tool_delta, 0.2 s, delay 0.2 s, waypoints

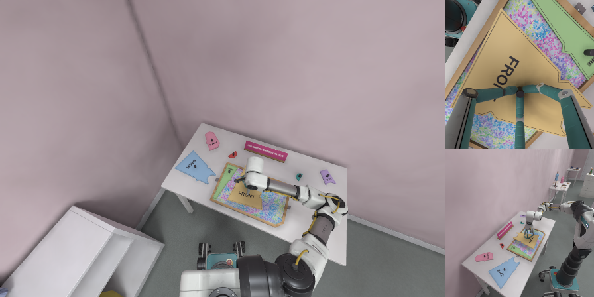R 149 982 376, 3 100 3, 26 -4 96, 9, tips 0 -11 198, 10 6 199, -9 6 199. Base. Camera 1062, 0 83 56, 100 0 0

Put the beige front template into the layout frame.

R545492527497500508491t500513495i480488491m519490491 B500500500
